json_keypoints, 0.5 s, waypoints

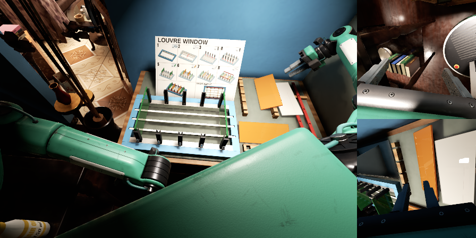R 493 -774 170, 27 48 -83, -40 -73 -55, 28. L 299 65 90, 16 46 -87, -66 -61 -44, 110. Base. Head -24 56. Camera 120 -33 712, 52 -22 -83, -40 -92 0
{"right": {"points": [461.1, -831.7, 270.4, 502.9, -756.2, 183.6, 483.9, -791.5, 157.1]}, "left": {"points": [279.0, 10.0, 195.2, 255.9, 25.0, 61.5, 341.2, 104.5, 118.9]}, "base": [0.0, 0.0, 0.000], "head": [-0.411, 0.969]}

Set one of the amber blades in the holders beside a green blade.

{"right": {"points": [459.1, -834.2, 178.3, 501.7, -756.6, 93.9, 482.9, -791.1, 66.3]}, "left": {"points": [278.5, 10.1, 195.3, 255.3, 25.2, 61.7, 340.7, 104.6, 119.1]}, "base": [0.2, 0.0, 0.000], "head": [-0.412, 0.968]}
